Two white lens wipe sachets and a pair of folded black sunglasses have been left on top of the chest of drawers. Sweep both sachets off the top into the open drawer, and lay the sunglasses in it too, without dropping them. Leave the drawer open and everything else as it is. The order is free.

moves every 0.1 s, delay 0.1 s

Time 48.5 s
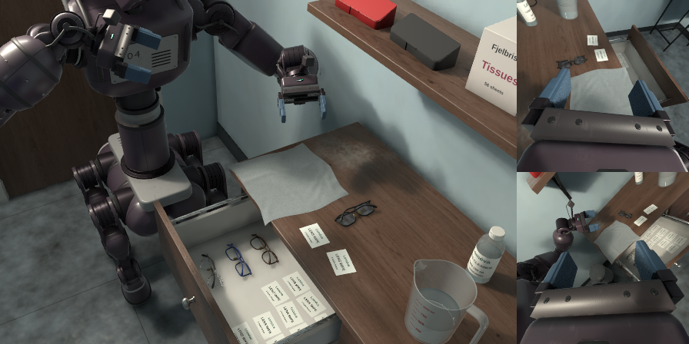C541 R446640502593538502491527404094e341666460 L534692522510539409401507492094e535730631

hold
L499504494501499500500
L497509485503498500500
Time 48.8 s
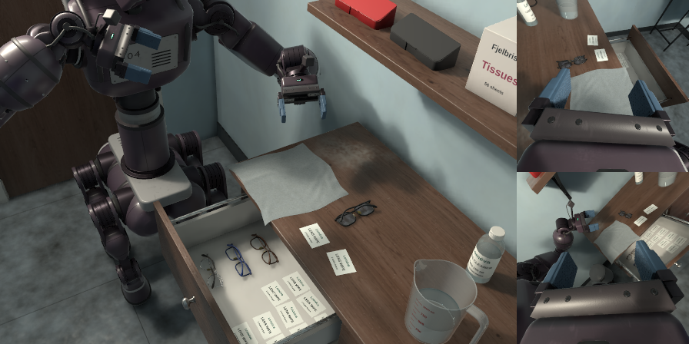C541 R446640502593538502491527404094e341666460 L534693522510540409401507492094e535730631

L495515474505495501500
L495519465507492502460
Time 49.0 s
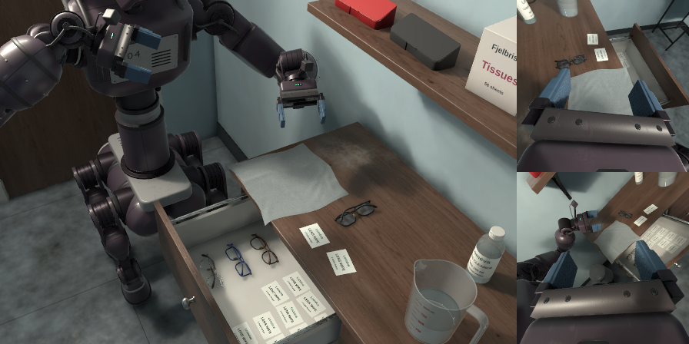C541 R446640502593538502491527404094e341666460 L534695518512542410401507490094e535731627

L497519460508490502460
L500518459508489501460
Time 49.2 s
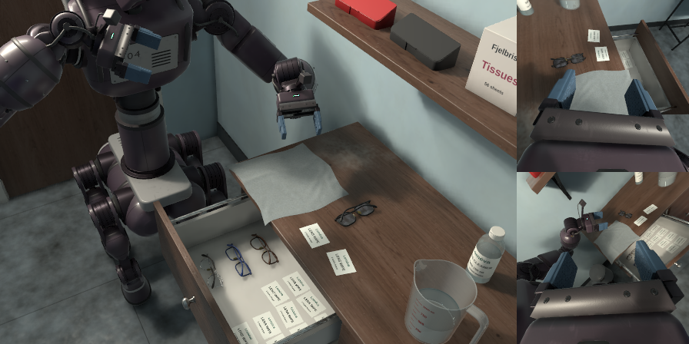C541 R446640502592538502491527404094e341666460 L533699509517547413402506484073e535732619

L503517460508488502460
L505516461508487503460
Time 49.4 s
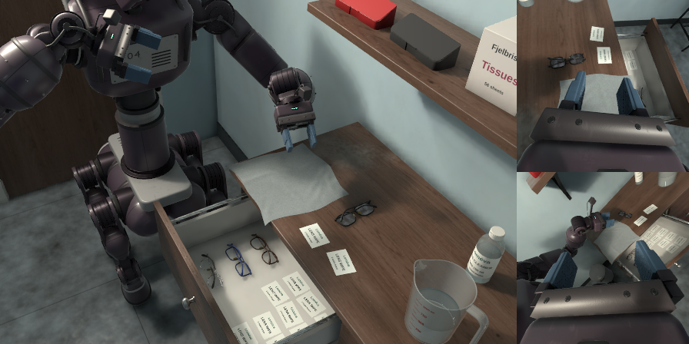C541 R446640502592538502491527404094e341666460 L533703501524552418403506476044e535733608

L506516460508487503463
L507518459508488503500e501489458
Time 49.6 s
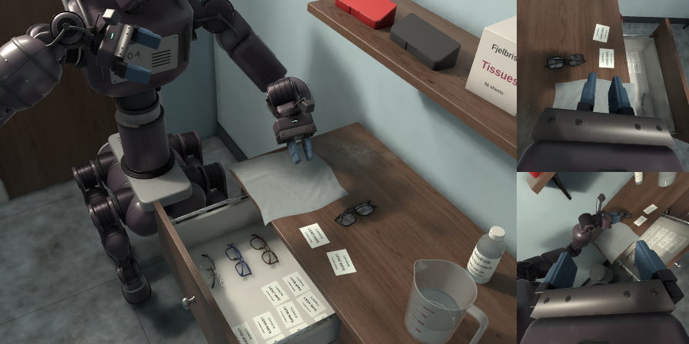C541 R446640502592538502491527404094e341666460 L534707492530558424406505467015e533733598

L508519459507490504500e513476466
L510520460507492505500e521467470
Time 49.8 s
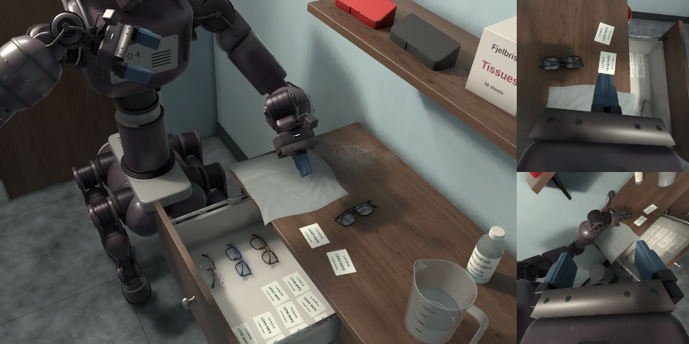C541 R446640502593538502491527404094e341666460 L535711483535563430409505459000e533731588

L511522460507494506500e521464471
L511525460508496507500e511471469
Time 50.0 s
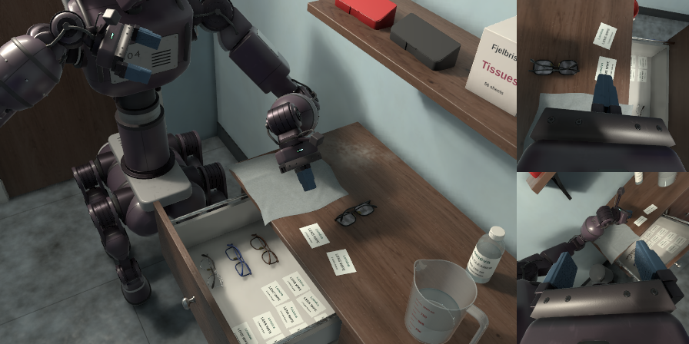C541 R446640502593538502491527404094e341666460 L537715474536568436411504455000e537724581

L509522465507498506500e502480472
L506518473505499505500e501483478
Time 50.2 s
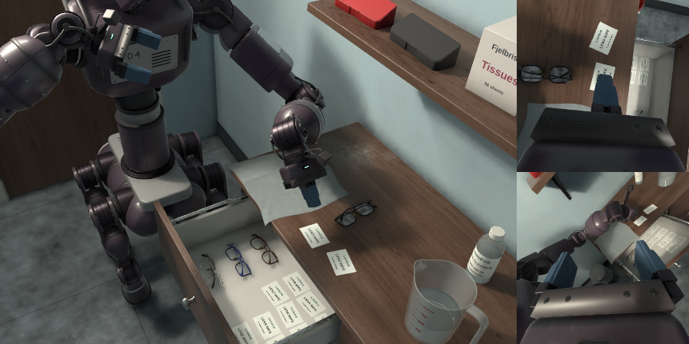C541 R446640502592538502491527404094e341666460 L539719468535572440412503453000e539718575

L504511484503500504500e503487487
L502505493
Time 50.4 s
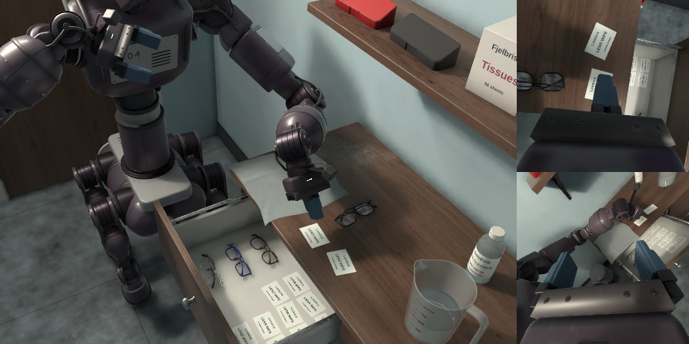C541 R446640502593538502491527404094e341666460 L541724461532576444412501452000e539714569

hold
hold
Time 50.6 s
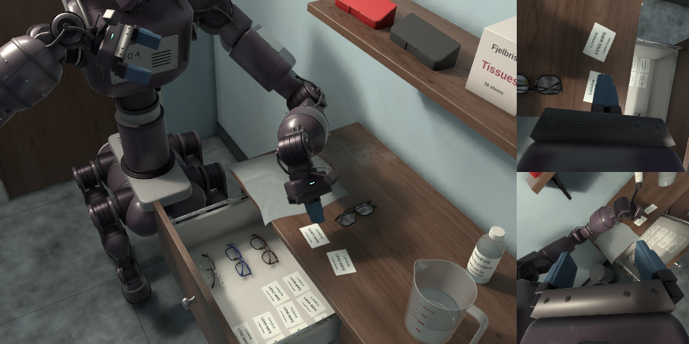C541 R446640502592538502491527404094e341666460 L541724460531577444412501452000e540713568

hold
hold
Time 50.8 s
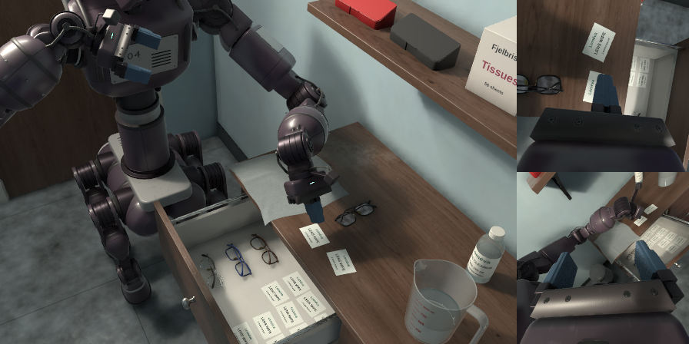C541 R446640502593538502491527404094e341666460 L541724460531577444412500452000e540713568

hold
L501500501
hold
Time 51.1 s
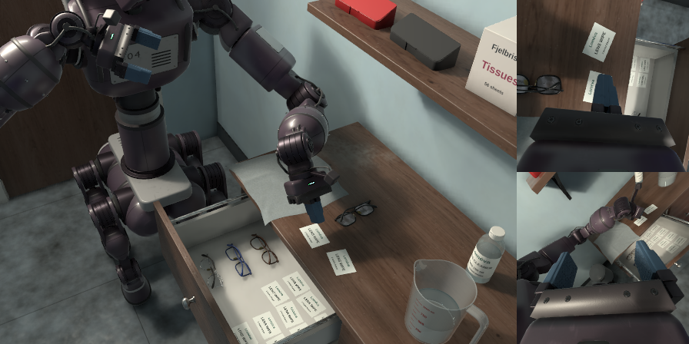C541 R446640502593538502491527404094e341666460 L541724460531577444412500452000e540713568

hold
L500502500
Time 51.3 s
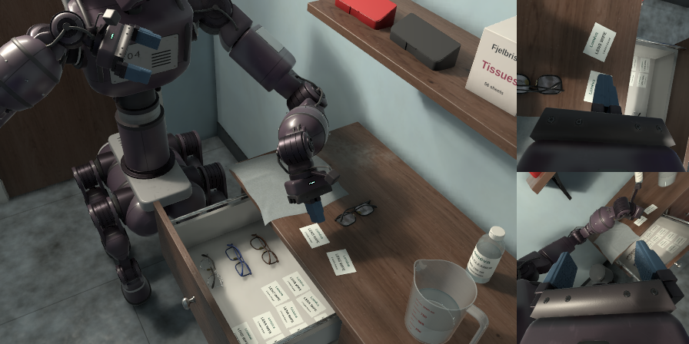C541 R446640502593538502491527404094e341666460 L541724460531577444412500452000e540713568

L503511501
L505520502
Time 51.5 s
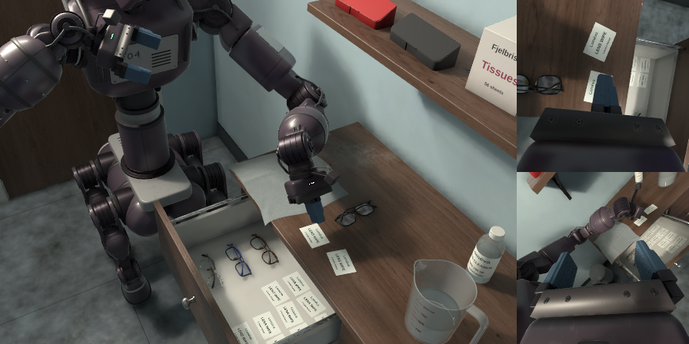C541 R446640502593538502491527404094e341666460 L541725460531577444412500452000e540713568

L505524502
L503522501
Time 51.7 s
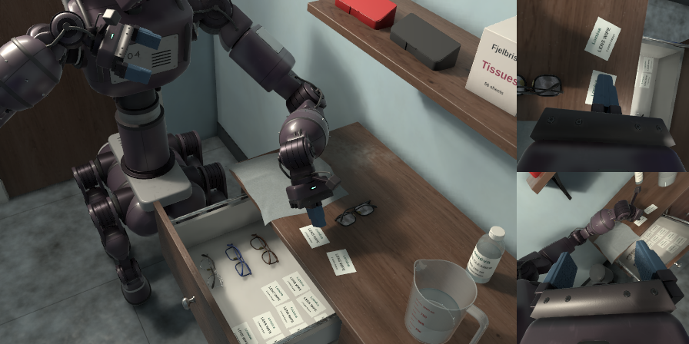C541 R446640502592538502491527404094e341666460 L542730460531577444412500452000e540714570

L501520501
L500517501
